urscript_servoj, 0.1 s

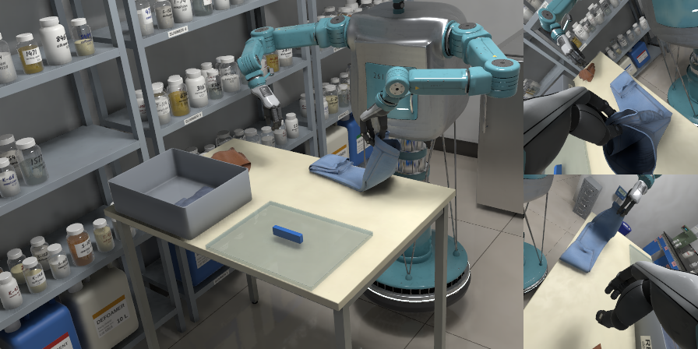R joints 80 75 -76 110 105 -63 -39, 433 -301 163, -3 -8 -100, 35 93 -9, 33, tips 15 23 124, 21 71 125, 4 71 126. L joints 90 45 -83 108 101 -66 -31, 438 118 176, 0 10 -99, 1 99 10, 0, tips 19 -40 123, 25 -55 125, 4 -52 124. Torso joints 300. Base. Camera 1941 1020 953, -66 -61 -44, -63 76 -12
servoj([1.3946, 1.3005, -1.3181, 1.9162, 1.8250, -1.1059, -0.6874]) # right
rq_move(167) # right
set_thumb([0.015, 0.023, 0.124]) # right
set_index([0.021, 0.071, 0.125]) # right
set_middle([0.004, 0.071, 0.126]) # right
servoj([1.5667, 0.7860, -1.4565, 1.8785, 1.7551, -1.1436, -0.5469]) # left
rq_move(255) # left
set_thumb([0.019, -0.040, 0.123]) # left
set_index([0.025, -0.055, 0.125]) # left
set_middle([0.004, -0.052, 0.124]) # left
set_torso([0.300])
set_base([0.000, 0.000, 0.0000])

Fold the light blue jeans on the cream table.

servoj([1.3936, 1.3009, -1.3184, 1.9160, 1.8256, -1.1045, -0.6886]) # right
rq_move(166) # right
set_thumb([0.015, 0.022, 0.124]) # right
set_index([0.021, 0.070, 0.125]) # right
servoj([1.6321, 0.6693, -1.4993, 1.8596, 1.7192, -1.1585, -0.4293]) # left
set_thumb([0.019, -0.066, 0.111]) # left
set_index([0.020, -0.037, 0.117]) # left
set_middle([0.004, -0.045, 0.120]) # left
set_base([0.000, 0.000, -0.0001])
